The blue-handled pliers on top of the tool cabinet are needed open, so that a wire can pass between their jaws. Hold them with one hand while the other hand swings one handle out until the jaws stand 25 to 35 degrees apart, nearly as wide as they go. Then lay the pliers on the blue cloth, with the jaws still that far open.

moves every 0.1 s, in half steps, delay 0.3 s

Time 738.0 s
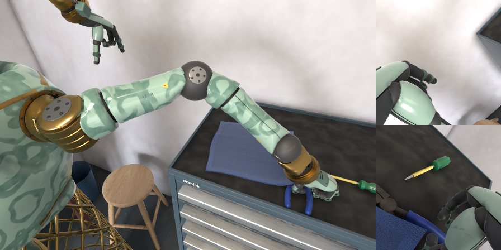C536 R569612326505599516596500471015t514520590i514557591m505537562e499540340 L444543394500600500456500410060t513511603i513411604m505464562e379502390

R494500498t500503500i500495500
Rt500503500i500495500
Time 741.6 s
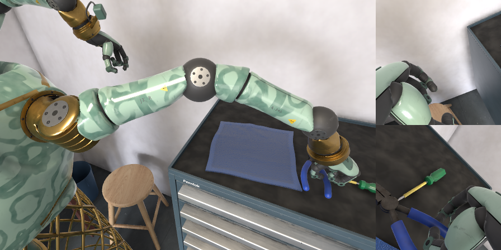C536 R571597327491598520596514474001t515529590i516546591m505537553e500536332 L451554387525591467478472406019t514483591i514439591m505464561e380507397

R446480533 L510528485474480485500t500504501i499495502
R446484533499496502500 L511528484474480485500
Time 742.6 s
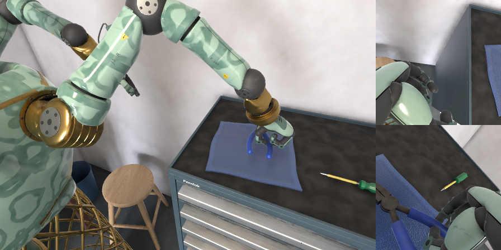C536 R544588346489598519598514484001t515528590i516546591m505537553e482511344 L461568379564555446496432427019t514483590i514438591m505464562e381514404

R446496536502494501500 L514528483473480483500
R446498536 L514528483473480486500
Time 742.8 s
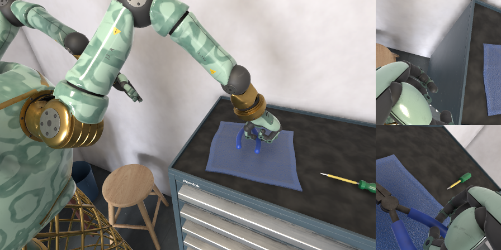C536 R539587349489598519598514485001t515529590i516546591m505537553e477508345 L463570378569548446498427432019t514483590i514438591m505464562e382516405

R444498534500496500500 L513528482473480486500
R444500534500494500500 L514528483473480483500
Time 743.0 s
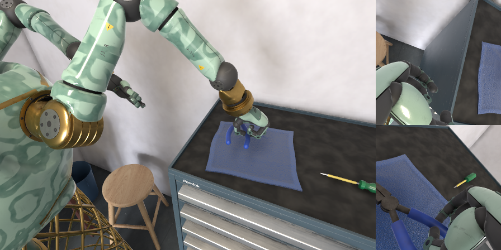C536 R532587354488598518598515487001t515528590i516546591m505537553e473506347 L465573376577535447497419442019t514483590i514438591m505464562e384517405

R446500536502494501500 L516526484473480483500
R446500536502494501500 L519526484474480485500
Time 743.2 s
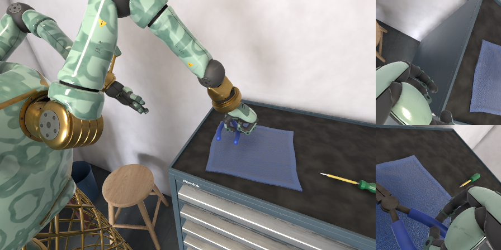C536 R527587358488598518598514489001t515528590i516546591m505537553e469504348 L468576374582526450497413450019t514483590i514438591m505464562e387520406

R444502534501494498500 L519526484474480485500
R446502533501496496500 L519524484473478483500
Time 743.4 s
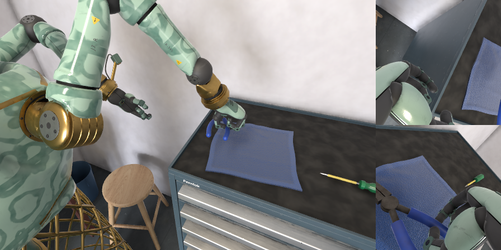C536 R522587361488598518599514490001t515528590i516546591m505537553e465503349 L469578373586518453495410457019t514483590i514438591m505464562e389528409

R452502527500496493500 L519522484473478483500
R461502521500494490500 L519522484473480486500
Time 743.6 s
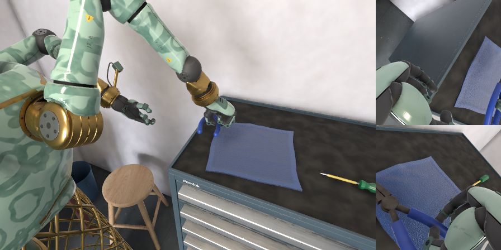C536 R517587366487598518599514493001t515528590i516546591m505537553e460502350 L472581372590509458493406466019t514483590i514438591m505464562e391537412

R476502513500496493500 L522522486473480486500
R491500503 L525522485474480485500
